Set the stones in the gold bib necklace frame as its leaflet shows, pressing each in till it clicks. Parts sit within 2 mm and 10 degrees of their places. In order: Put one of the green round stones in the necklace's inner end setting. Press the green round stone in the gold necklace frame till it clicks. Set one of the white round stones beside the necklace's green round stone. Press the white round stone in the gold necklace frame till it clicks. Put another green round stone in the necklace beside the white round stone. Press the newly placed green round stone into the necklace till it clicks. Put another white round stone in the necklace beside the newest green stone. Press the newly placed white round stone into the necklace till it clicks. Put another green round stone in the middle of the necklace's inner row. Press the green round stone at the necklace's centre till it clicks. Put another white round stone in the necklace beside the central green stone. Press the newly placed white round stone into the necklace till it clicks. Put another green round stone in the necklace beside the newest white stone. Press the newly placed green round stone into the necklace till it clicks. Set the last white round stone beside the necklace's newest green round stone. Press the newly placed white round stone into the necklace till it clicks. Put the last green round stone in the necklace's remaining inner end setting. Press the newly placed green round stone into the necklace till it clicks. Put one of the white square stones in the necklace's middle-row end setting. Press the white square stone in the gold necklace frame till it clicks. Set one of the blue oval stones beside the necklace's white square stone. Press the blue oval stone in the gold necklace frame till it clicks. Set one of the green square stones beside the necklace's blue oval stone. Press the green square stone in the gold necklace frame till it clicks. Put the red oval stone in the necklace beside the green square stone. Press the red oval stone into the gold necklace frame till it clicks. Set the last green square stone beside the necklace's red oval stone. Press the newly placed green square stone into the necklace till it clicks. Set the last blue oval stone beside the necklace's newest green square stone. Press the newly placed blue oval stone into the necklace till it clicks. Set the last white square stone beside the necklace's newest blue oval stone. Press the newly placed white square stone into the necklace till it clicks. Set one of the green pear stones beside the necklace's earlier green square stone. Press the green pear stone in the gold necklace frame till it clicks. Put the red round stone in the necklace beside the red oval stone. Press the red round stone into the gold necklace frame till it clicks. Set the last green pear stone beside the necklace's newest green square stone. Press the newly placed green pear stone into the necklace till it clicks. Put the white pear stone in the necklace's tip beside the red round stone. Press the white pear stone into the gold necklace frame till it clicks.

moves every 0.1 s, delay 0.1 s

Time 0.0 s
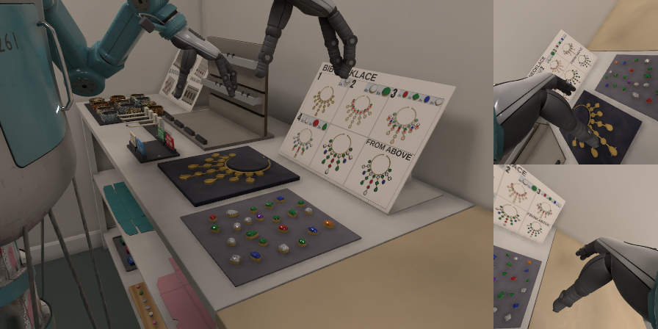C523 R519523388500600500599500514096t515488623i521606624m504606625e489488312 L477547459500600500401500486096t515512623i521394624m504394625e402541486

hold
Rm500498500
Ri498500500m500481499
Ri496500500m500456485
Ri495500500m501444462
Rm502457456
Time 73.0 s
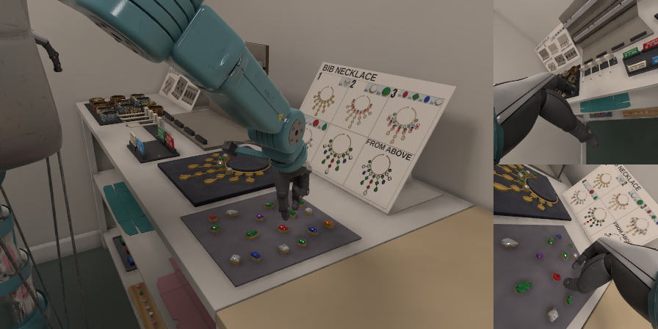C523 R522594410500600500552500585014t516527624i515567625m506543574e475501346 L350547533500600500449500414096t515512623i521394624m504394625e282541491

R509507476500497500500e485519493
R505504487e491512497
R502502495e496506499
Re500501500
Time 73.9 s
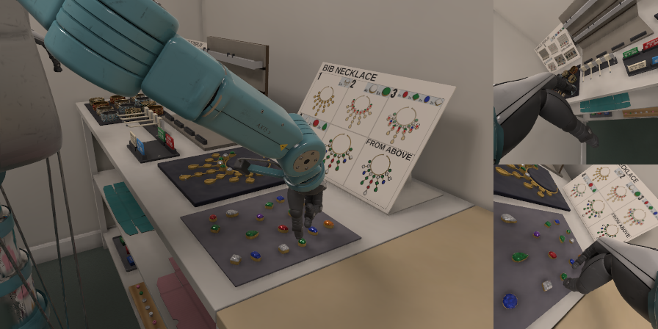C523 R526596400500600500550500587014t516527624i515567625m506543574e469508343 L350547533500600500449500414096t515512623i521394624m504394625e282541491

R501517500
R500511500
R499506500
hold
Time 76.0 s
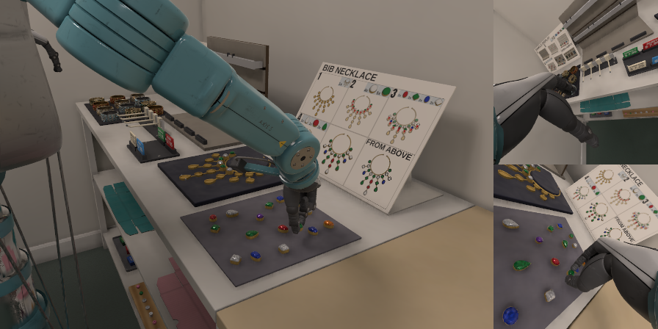C523 R524596407500600500548500588004t515533623i516561624m506544566e473506345 L350547533500600500449500414096t515512623i521394624m504394625e282541491

R480492545500498501500e508505512
R480494545500498500500
R481496545501498500500
R481497545501498500500
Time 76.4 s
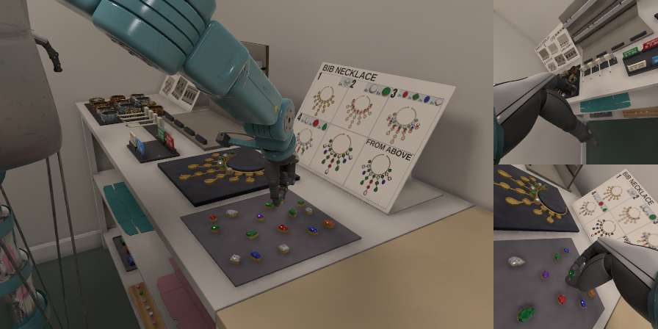C523 R516593425500600499544501590004t515533623i516561624m506544566e477506351 L350547533500600500449500414096t515512623i521394624m504394625e282541491

R481498545500498500500
R481499545500497500500
R481500545501497500500
R481501545501498500500
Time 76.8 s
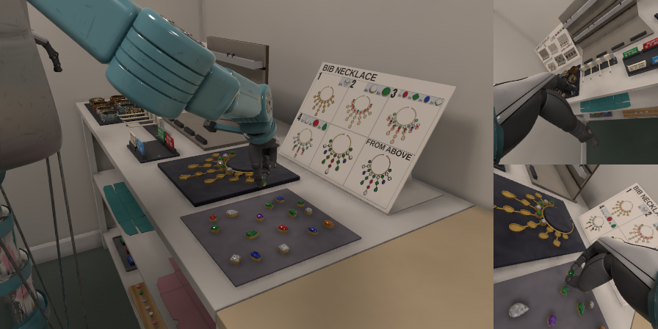C523 R508592445500600499541501591004t515533623i516561624m506544566e476520359 L350547533500600500449500414096t515512623i521394624m504394625e282541491

R480502545500498500500
R481503545500497500500
R482505542501497500500
R484507537501497500500
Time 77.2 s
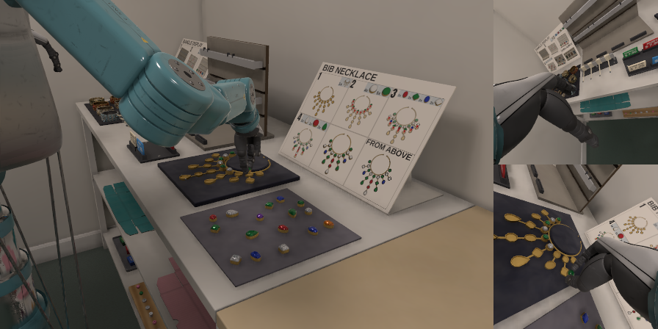C523 R500593464500600500538500592004t515533623i516561624m506544566e474532373 L350547533500600500449500414096t515512623i521394624m504394625e282541491

R489509525500498500500
R494510512500498500500
R498507504
R500503500
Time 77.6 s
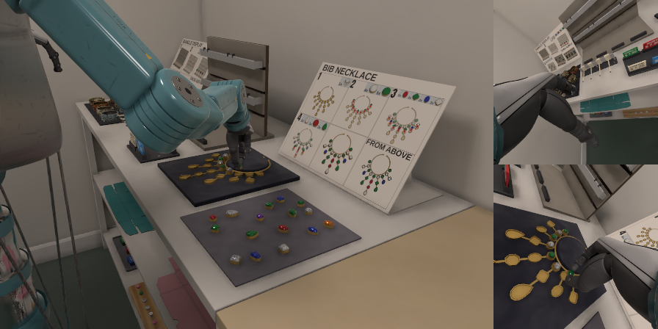C523 R495597475500600500535500594004t515533623i516561624m506544566e471538383 L350547533500600500449500414096t515512623i521394624m504394625e282541491

R500501500
hold
hold
hold
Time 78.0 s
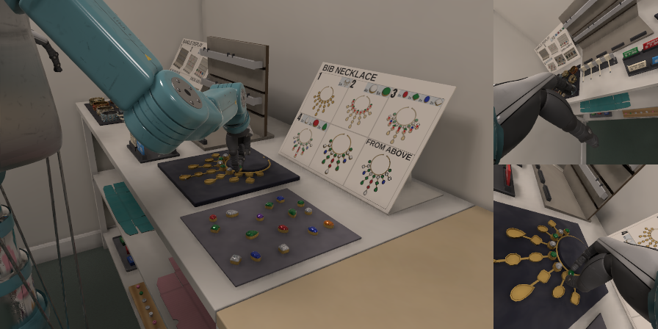C523 R495597476500600500534500594004t515533623i516561624m506544566e471538383 L350547533500600500449500414096t515512623i521394624m504394625e282541491

R500504499
R499507499
R499507500
R500505500
hold
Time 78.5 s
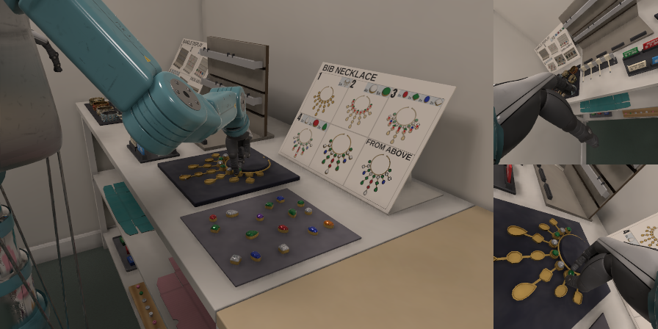C523 R495600475500600500534500594004t515533623i516561624m506544566e470539383 L350547533500600500449500414096t515512623i521394624m504394625e282541491

hold
hold
R500501500t500501500i500499500
Rt500499500i500499500
Ri500501500
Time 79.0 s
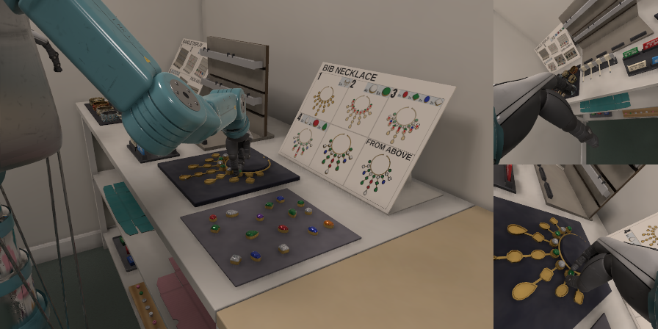C523 R495600475500600500534500594004t515533623i516561624m506544566e470539383 L350547533500600500449500414096t515512623i521394624m504394625e282541491

Rt500498500i500502500
Ri500503500
R500499500
R500496500
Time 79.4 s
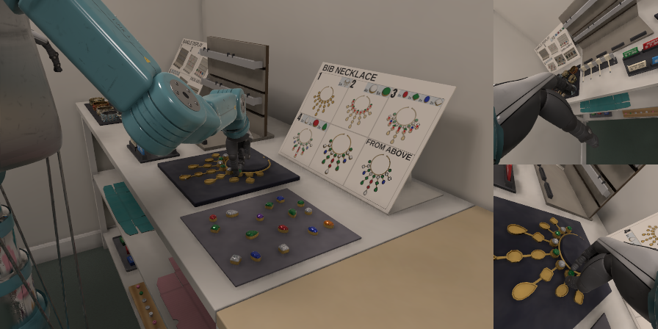C523 R495600475500600500534500594007t515531624i516561624m506544566e470539383 L350547533500600500449500414096t515512623i521394624m504394625e282541491

R501492501t500499500i499502500m500500501
R502490504t500497500i499502500m500500502
R503489508i499502501m500501504
R504493512t500497501i500502501
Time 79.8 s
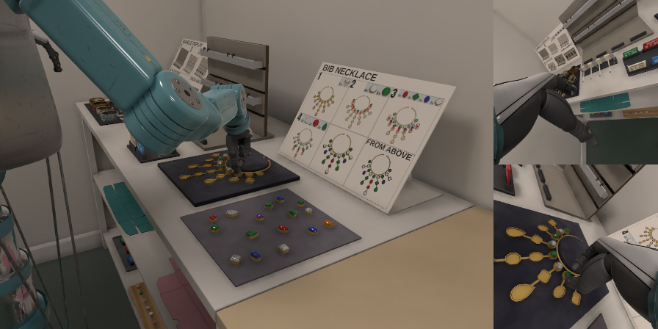C523 R495598476500600500534500594009t515530624i515564624m507544567e471538384 L350547533500600500449500414096t515512623i521394624m504394625e282541491

R504498513m500500502
R503503509i500501500m500500502
R501505503m500500502
R500506500
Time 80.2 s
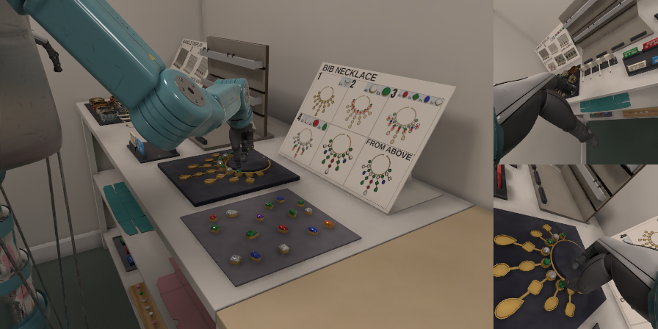C523 R497596481499600500534500594013t515527624i515566625m507545570e471539388 L350547533500600500449500414096t515512623i521394624m504394625e282541491

R500506500m500500502
R500506500
hold
Rm500499501
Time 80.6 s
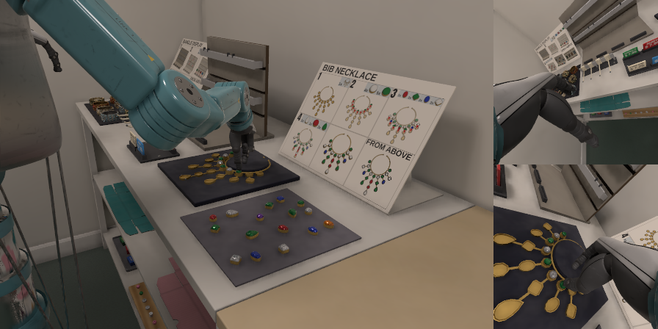C523 R497597481500600500534500594014t515526625i515567625m507545572e471539389 L349547533500600500449500414096t515512623i521394624m504394625e282541491

hold
Rm500499501
hold
R500504499
R500499499t501501500
R501492497
R509485487
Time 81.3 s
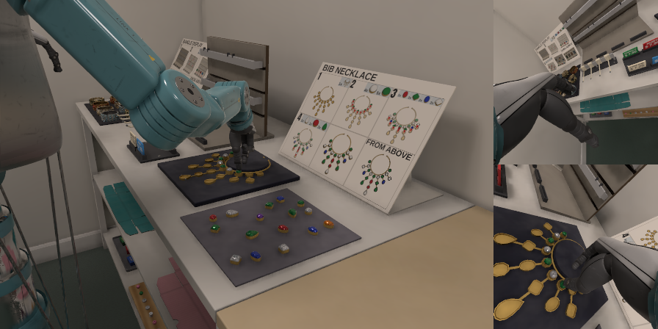C523 R497597481499600500534500594013t515527624i515567625m507543574e471539389 L350547533500600500449500414096t515512623i521394624m504394625e282541491

R518483474
R525488466
R528494464500500500500
R529497462
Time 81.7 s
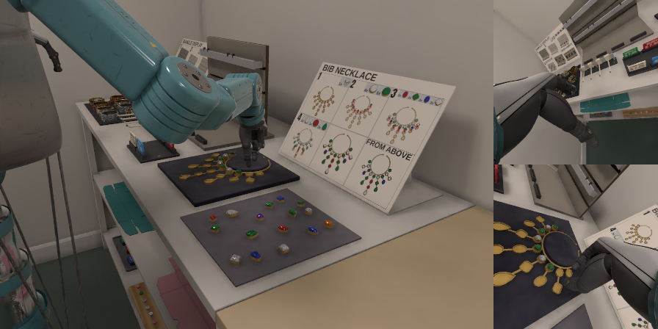C523 R505591469500600500534500594013t516527625i515567625m507543574e475533380 L350547533500600500449500414096t515512623i521394624m504394625e282541491

R528499462
R528501462
R528502462
R528503462
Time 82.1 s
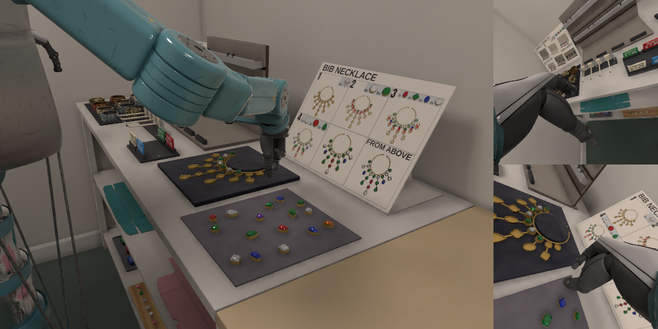C523 R517591453500600500534500594013t516527625i515567625m507543574e479524369 L350547533500600500449500414096t515512623i521394624m504394625e282541491

R528505462
R528507463
R527509464
R521510472
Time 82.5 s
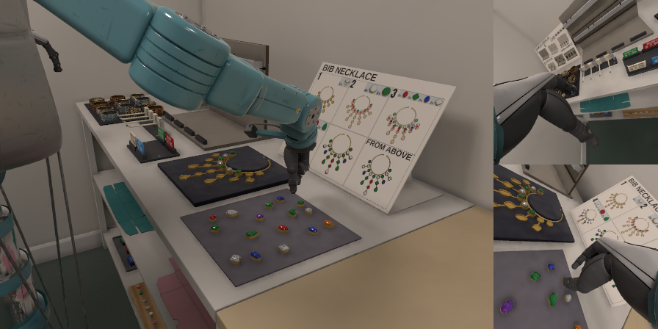C523 R528593437500600500534500594013t516527625i515567625m507543574e480517363 L350547533500600500449500414096t515512623i521394624m504394625e282541491

R514509481
R507505490
hold
R500501499
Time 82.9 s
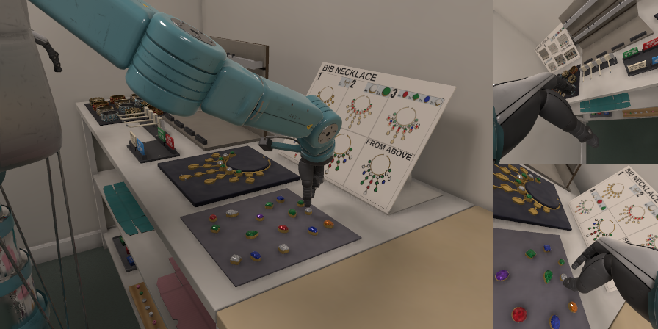C523 R533596430500600500534500594013t516527625i515567625m507543574e479519363 L350547533500600500449500414096t515512623i521394624m504394625e282541491

hold
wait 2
R501510501
R501518501
R500518501
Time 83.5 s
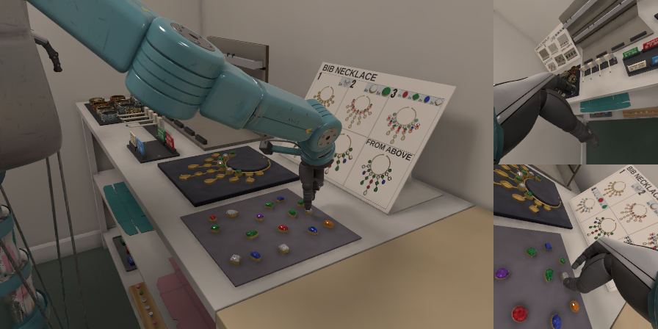C523 R534599430500600500534500594013t516527625i515567625m507543574e479520364 L350547533500600500449500414096t515512623i521394624m504394625e282541491

R499511501
R499506500
hold
Rt499499500
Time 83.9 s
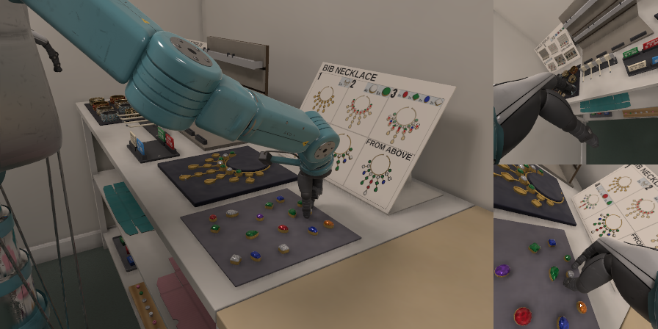C523 R533603430500600500534500594013t516527624i515567625m507543574e477524367 L350547533500600500449500414096t515512623i521394624m504394625e282541491

hold
Rt499503500i500498500
Rt499505500i500495500
hold
Rt500505500i500495500
Rt500505500i500495500
Rt500505500i501495500
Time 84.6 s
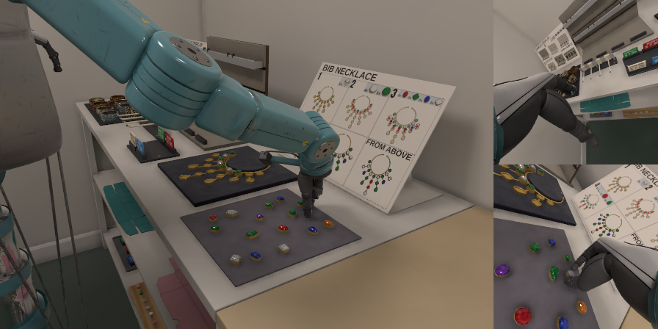C523 R533603430500600500534500594007t515531625i515563625m507543574e477524367 L350547533500600500449500414096t515512623i521394624m504394625e282541491

Rt500506500i501494500
Rt500504499i500496499
Rt501506498i501494498m500500498
R500501500m500500497
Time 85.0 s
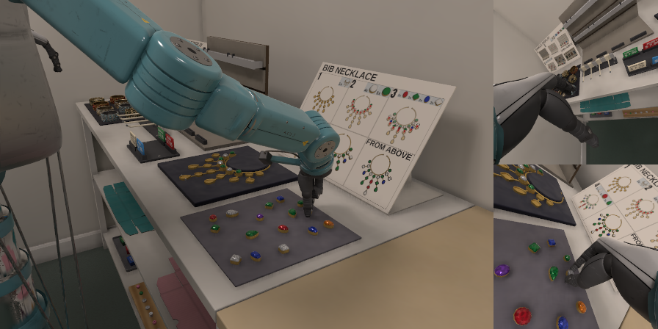C523 R534603430500600500534500594004t515533625i515560626m507543574e477524367 L350547533500600500449500414096t515512623i521394624m504394625e282541491

R500495500t500509498i501492498
R498487502m500500497
R491481512
R483480524t501508498m500500497
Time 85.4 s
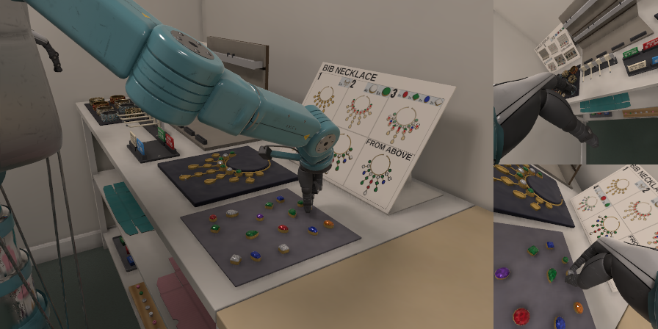C523 R533600431500600500535500594003t515534625i515560626m507544570e478522365 L350547533500600500449500414096t515512623i521394624m504394625e282541491

R478483531
R476488534m500500497
R474493535
R474496535
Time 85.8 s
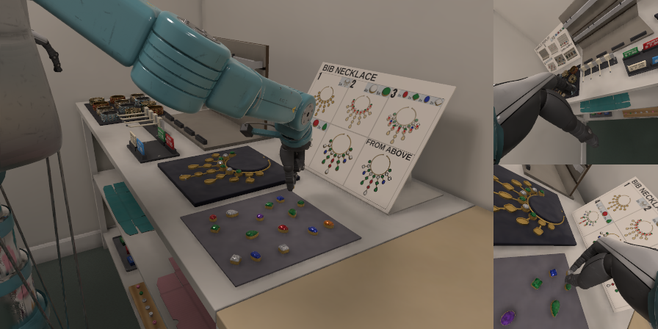C523 R524593444500600500534500594003t515534625i515560626m507544567e480519365 L350547533500600500449500414096t515512623i521394624m504394625e282541491

R474498535
R475499536
R474501536
R474502535
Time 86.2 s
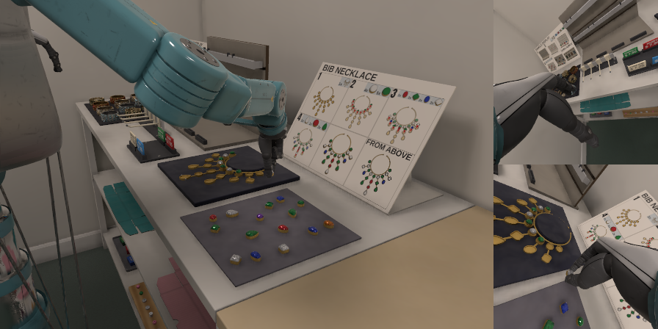C523 R513593459500600500535500594003t515534625i515560626m507544566e479525371 L350547533500600500449500414096t515512623i521394624m504394625e282541491

R475505534
R477508531
R485510521
R492511510
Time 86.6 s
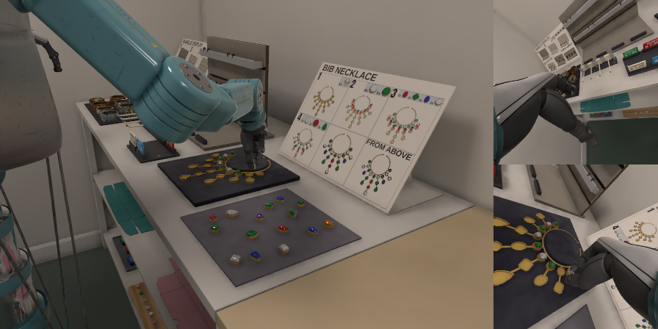C523 R503595473500600500534500594003t515534625i515560626m507544566e475533381 L350547533500600500449500414096t515512623i521394624m504394625e282541491

R497508503
hold
R500501500
R500501500500501500500
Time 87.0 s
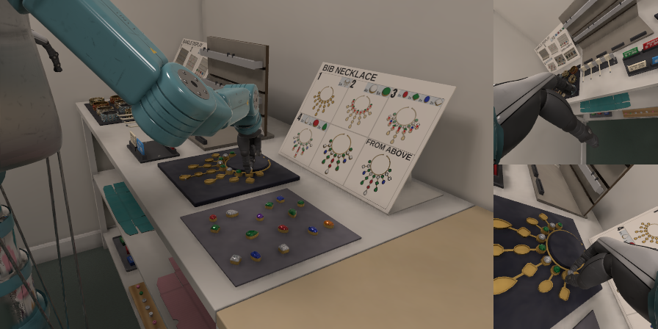C523 R502598475500600500534500594003t515534625i515560626m507544566e474536384 L350547533500600500449500414096t515512623i521394624m504394625e282541491

hold
hold
R500502500
R500504500
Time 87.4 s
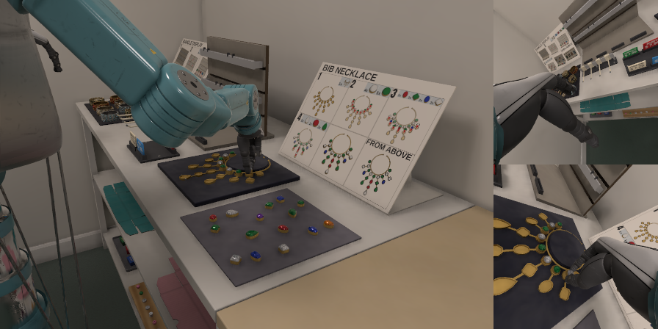C523 R502598475500600500535500594003t515534625i515560626m507544566e473536384 L350547533500600500449500414096t515512623i521394624m504394625e282541491

R500505500
R500504500
R500503500
hold
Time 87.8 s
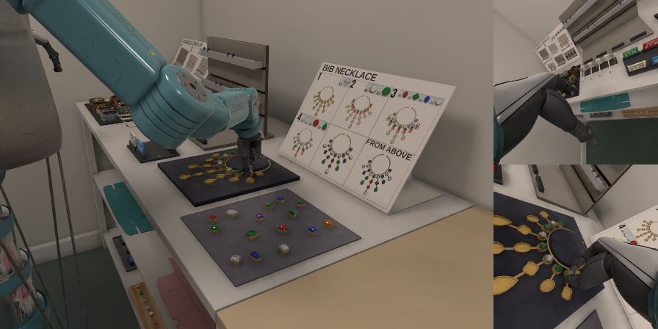C523 R502600475500600500535500594003t515534625i515560626m507544566e473537384 L350547533500600500449500414096t515512623i521394624m504394625e282541491

hold
Rt501504499i501496499
R500501500t500501500i500499500
Rt500499500i500501500
Rt500499500i500502500
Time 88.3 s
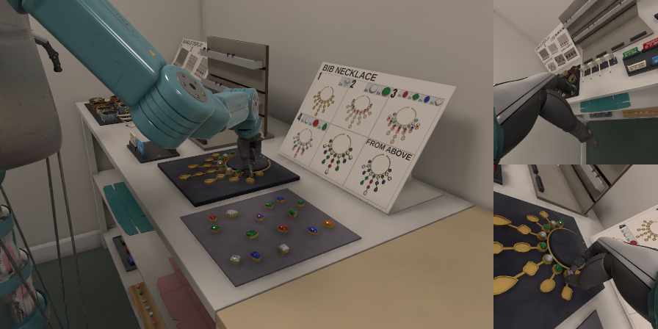C523 R502600475500600500535500594004t515533626i516560626m507544566e473537384 L350547533500600500449500414096t515512623i521394624m504394625e282541491

Rt500498500i500503500
R500500500t500498500i499504500
R500496500t500493499i499509499m500500502
R501492501t500495499m500501504
